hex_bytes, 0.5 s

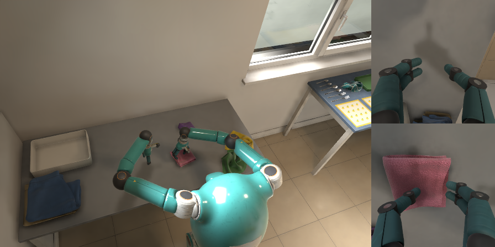R 64 1512 1008, -8 100 -5, -82 -9 -57, 50, tips 0 -34 146, 12 33 146, -12 33 146. L -150 1418 903, -2 100 -1, 33 0 -94, 44, tips 0 31 146, 12 -30 146, -12 -30 147. Base. Camera 1567, 5 76 65, 100 -7 0

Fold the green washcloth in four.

8038B681373880480299F800800800800800800800800800800800800800800800A65800800800800800800800800800800800800
